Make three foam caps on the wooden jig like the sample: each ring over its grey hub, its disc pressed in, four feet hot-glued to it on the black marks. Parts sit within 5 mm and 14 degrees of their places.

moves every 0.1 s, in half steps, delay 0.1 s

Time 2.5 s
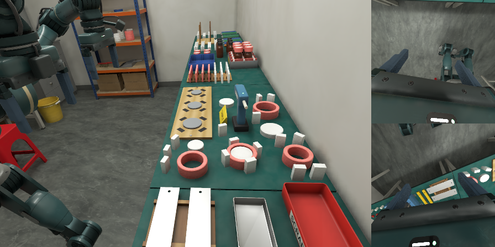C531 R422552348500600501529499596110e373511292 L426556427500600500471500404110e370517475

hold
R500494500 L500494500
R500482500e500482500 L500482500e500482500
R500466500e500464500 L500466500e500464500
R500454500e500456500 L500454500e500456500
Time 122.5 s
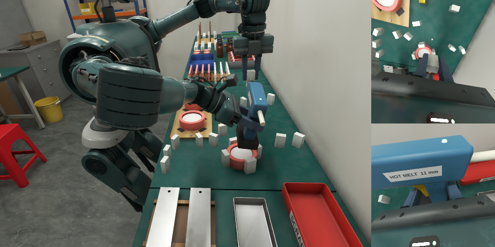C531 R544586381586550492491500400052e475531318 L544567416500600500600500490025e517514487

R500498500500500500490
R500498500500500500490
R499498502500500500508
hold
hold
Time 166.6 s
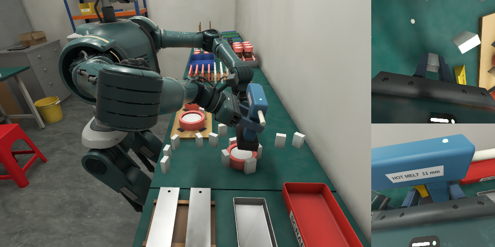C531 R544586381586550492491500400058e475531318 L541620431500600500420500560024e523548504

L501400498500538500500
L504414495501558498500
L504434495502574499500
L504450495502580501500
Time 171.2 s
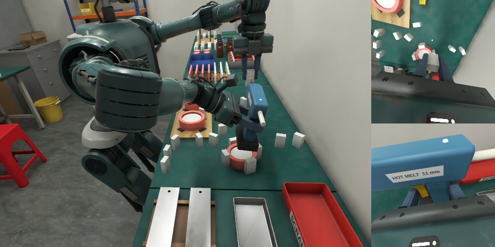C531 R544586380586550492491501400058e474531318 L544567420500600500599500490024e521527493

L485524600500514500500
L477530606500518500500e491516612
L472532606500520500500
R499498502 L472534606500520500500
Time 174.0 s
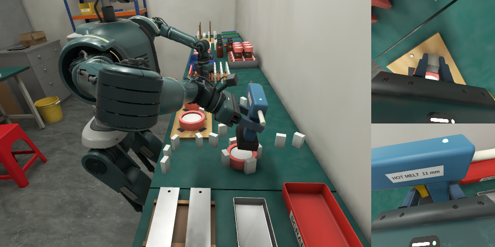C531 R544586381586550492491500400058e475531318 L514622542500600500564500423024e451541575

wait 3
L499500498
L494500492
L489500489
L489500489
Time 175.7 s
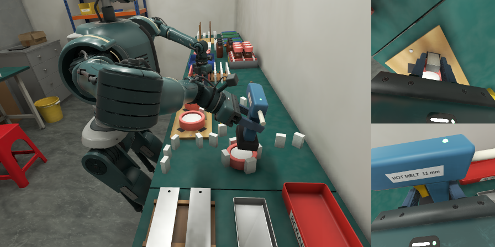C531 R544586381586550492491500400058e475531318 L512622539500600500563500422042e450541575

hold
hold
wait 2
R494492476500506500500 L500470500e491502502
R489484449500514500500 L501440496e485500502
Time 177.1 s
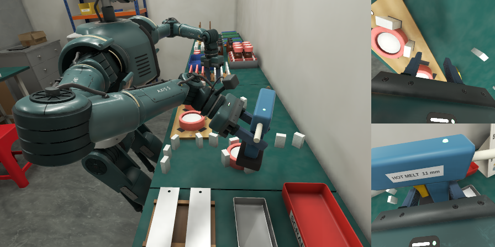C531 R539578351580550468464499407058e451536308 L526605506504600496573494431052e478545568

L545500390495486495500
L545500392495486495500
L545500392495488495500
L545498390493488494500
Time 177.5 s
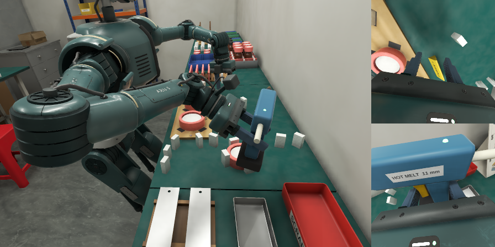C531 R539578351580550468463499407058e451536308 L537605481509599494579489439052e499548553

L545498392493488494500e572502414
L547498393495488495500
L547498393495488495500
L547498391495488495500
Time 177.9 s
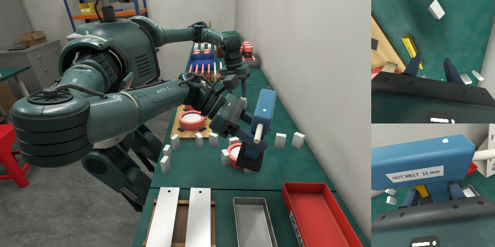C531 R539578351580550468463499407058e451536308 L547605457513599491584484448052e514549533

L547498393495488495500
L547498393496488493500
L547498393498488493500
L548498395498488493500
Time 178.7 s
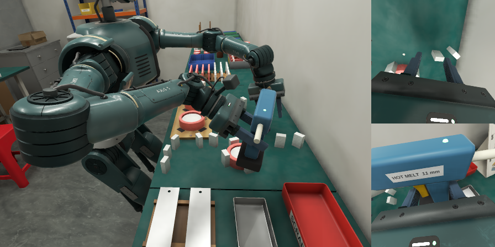C531 R539578351580550468463499407058e451536308 L566605412523597491590476464052e522549485

L516498473
L506500493
L502500501
hold
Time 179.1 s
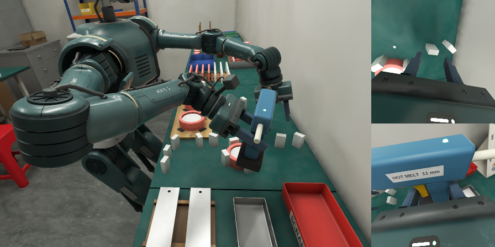C531 R539578351580550468464499407058e451536308 L568605408524597491590474465052e521549480

L502504501
L506528500
L513554497500504500500
L518570495
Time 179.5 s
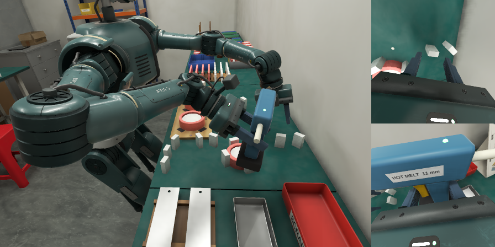C531 R539578351580550468464499407058e451536308 L569611408524597490590474464052e520552479

L519572493
L514560494
L509542496
L504522499
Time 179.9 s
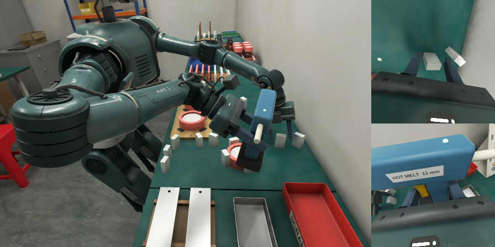C531 R539578351580550468464499407058e451536308 L573624406524597490589474463052e517558472

L502506501
hold
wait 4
L500498500
hold
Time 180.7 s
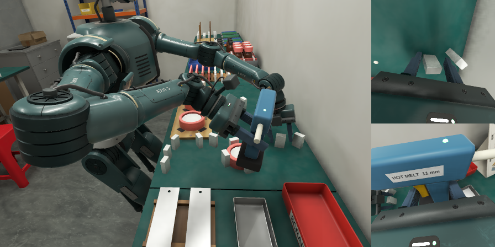C531 R539578351580550468464499407058e451536308 L573625406524597490589474463052e517559472

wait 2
L500500500500500500496
hold
L500500500500500500496
hold
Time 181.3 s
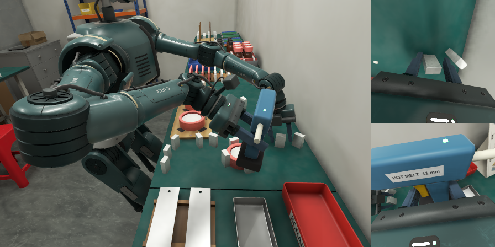C531 R539578351580550468464499407058e451536308 L573625406524597490589474463045e517559472

L500500500500500500496
hold
L498500501500500500496
hold
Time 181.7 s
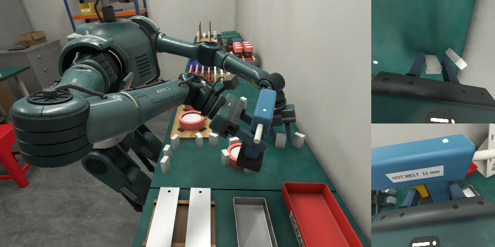C531 R539578351580550468464499407058e451536308 L573625406524597490589474463038e517559472

L502500501500500500496
hold
L500500500500500500496
hold
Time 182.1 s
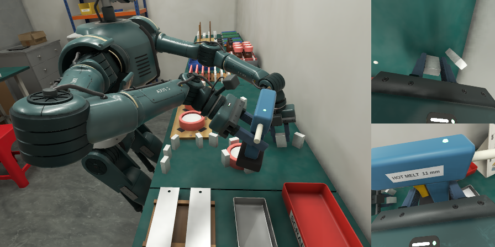C531 R539578351580550468464499407058e451536308 L573625406524597490589474463032e517559472

hold
L500500500500500500496
hold
L498498499500500500496
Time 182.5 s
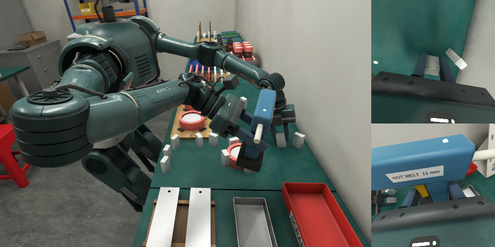C531 R539578351580550468464499407058e451536308 L573625406524597490589474463027e517559472

hold
hold
hold
hold
R503504526501494498500 L499470502
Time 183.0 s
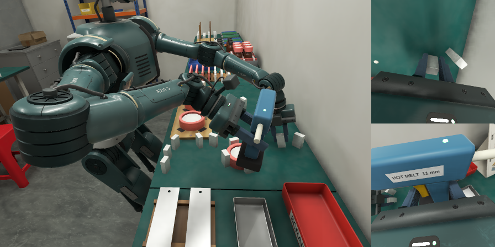C531 R539578351580550468464499407058e451536308 L573625406524597490589474463025e517559472

R508512552501486498500 L499434502
R512516570500482500500 L493406504499498502500
R513518579502478501500e560486523 L482394512501496504500
R514518583500478500500 L463394527504490509500
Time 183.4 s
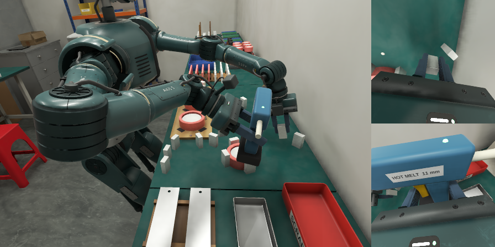C531 R541581363584550477474500404058e462534311 L572609407523597491590475464025e520549477

R513518580500478500500 L445402541504484514500
R510516567500482500500 L435406546503480518500
R507510550500486500500 L430408549505480520500
R503504526 L430410549505480520500
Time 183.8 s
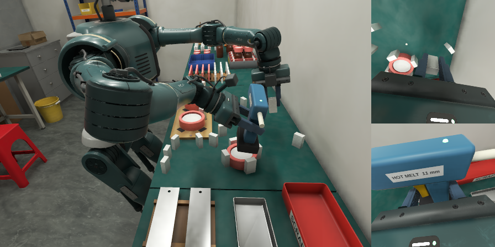C531 R543586379586550490488500401058e474534317 L560587416514599496596485476025e522538488

L432414543503480519500
L441428519503484518500
L453446489503488513500e494462486
L471472469e492466469
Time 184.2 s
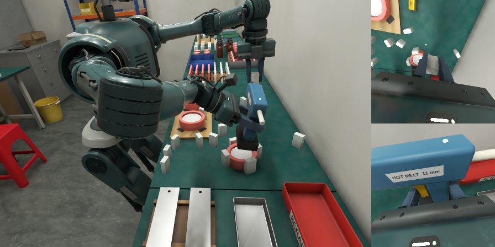C531 R544586381586550491490500400058e474534317 L547569423502600499599498488025e522530492

L487490463501498502500
L496498476
hold
hold
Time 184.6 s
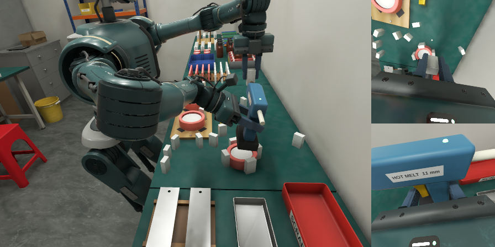C531 R544586380586550491490500400058e474534317 L544567417500600500600500490025e521528487

L500502500
hold
hold
hold
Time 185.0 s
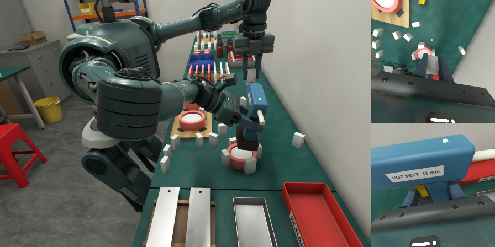C531 R544586381586550491490500400058e474534317 L544567417500600500600500490025e521528487

hold
hold
R500498500500500500490
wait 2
R499498502500500500490
R499498502500500500490
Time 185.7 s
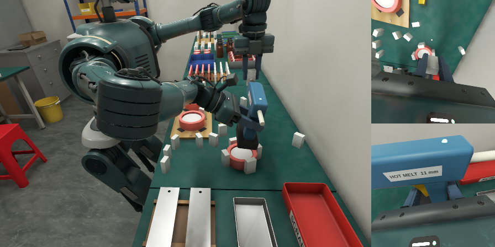C531 R544586381586550491490500400052e474534317 L544567417500600500600500490025e521528487

R498498499500500500490
R498498499
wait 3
R500498500502500501508
hold
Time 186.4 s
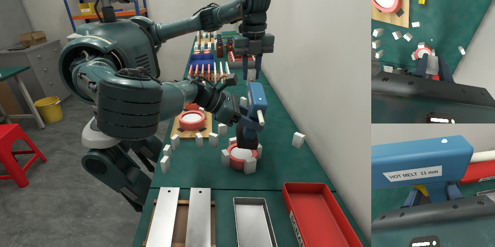C531 R544586381586550491490500400052e474534317 L544567417500600500600500490025e521528487

R500498500501500498500
R498498501501500498508
R498498501500500500500
R500496500500500500508
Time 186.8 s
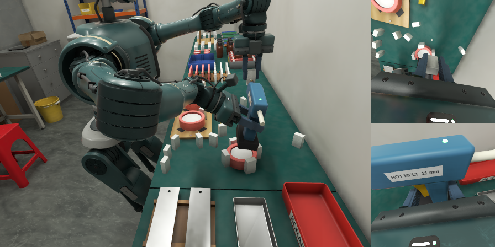C531 R544586381586550492490500400055e474535317 L544567417500600500600500490025e521528487

Re501492502
R500498500500500500508
hold
R498500499500500500508
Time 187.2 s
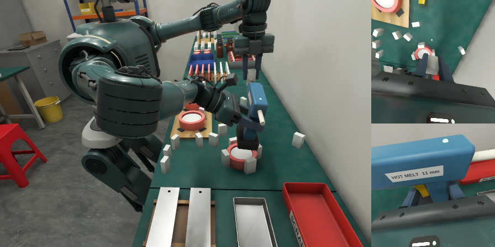C531 R544586381586550492490500400057e474534317 L544567417500600500600500490025e521528487

hold
R498498501500500500508
L498502514500504500500
L497508541500512500500
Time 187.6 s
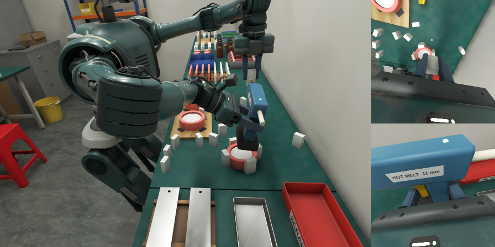C531 R544586381586550492490500400058e474534317 L544567417500600500599500490025e521528488

L487518553500530500500
L472532542500556500500
L460540524500574500500
L456544515501580498500
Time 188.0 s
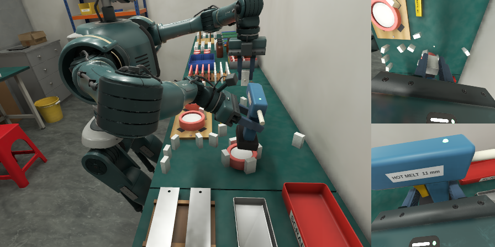C531 R544586381586550492490500400058e474534317 L540573426500600500591500459025e522533499

R500498500 L456544510501580498500
L456544508502580501500
L456546510502580501500
L456546510501580498500
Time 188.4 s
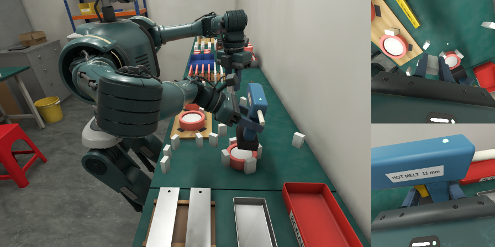C531 R544586381586550492490500400058e474534318 L530583429500600500550500413025e523539503

L456544510501580498500
L456544508500580500500
L456544508500582500500
L456544510500580500500
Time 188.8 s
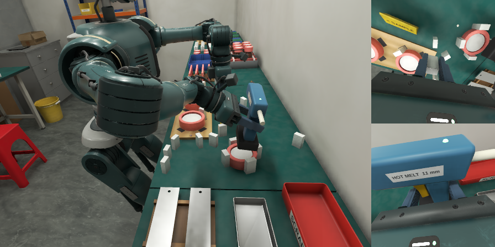C531 R544586381586550492490500400058e474534318 L520593431500600500490500401025e522545506

L456548510500580500500
L456556510501580498500
L462566508501568498500
L476576506500546500500
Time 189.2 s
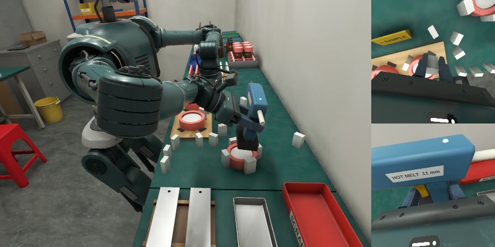C531 R544586381586550492490500400058e474534318 L510605433500600500435500424025e522551508

L487572503500526500500
L496554501
L500538500
L500530500
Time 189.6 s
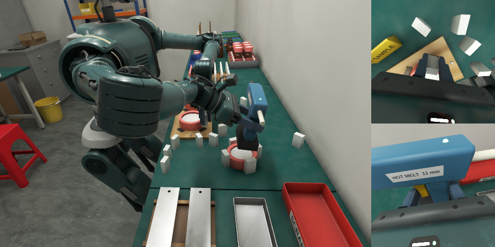C531 R544586381586550492490500400058e474534318 L508618434500600499423500437025e521558508

L500522500
L500510500
hold
hold
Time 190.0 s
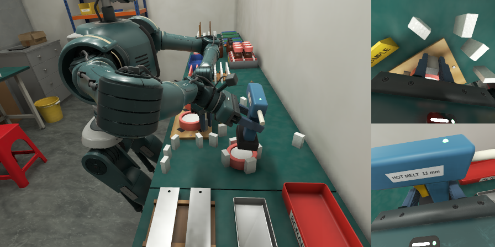C531 R544586381586550492490500400058e474534318 L508622433500600499423500436025e520559508

hold
L498498501
L493498504
L488500507
L488500507
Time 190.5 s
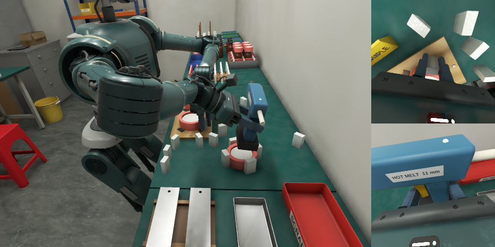C531 R544586381586550492490500400058e474534318 L506622434500600499423500436025e520559508

L492500506
hold
L499500502
L499500502500502500500
hold
